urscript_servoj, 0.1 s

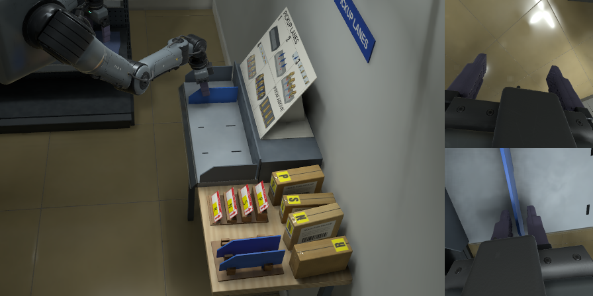R joints 36 -5 -16 46 19 -73 38, 642 -179 93, 18 -15 -97, -65 -76 0, 26. L joints 22 0 18 79 -35 -102 18, 537 315 154, 0 0 -100, 0 -100 0, 94. Torso joints 637. Base. Camera -573 -1225 1397, 56 43 -71, 66 -75 7
servoj([0.6242, -0.0814, -0.2759, 0.7976, 0.3250, -1.2746, 0.6668]) # right
rq_move(185) # right
servoj([0.3764, -0.0041, 0.3138, 1.3817, -0.6077, -1.7766, 0.3062]) # left
rq_move(0) # left
set_torso([0.637])
set_base([0.000, 0.000, 0.0000])

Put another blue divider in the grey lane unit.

servoj([0.5438, -0.0247, -0.3117, 1.0368, 0.3756, -1.4287, 0.6215]) # right
servoj([0.3742, -0.0051, 0.3135, 1.3842, -0.6079, -1.7772, 0.3067]) # left
set_base([0.000, 0.000, -0.0001])
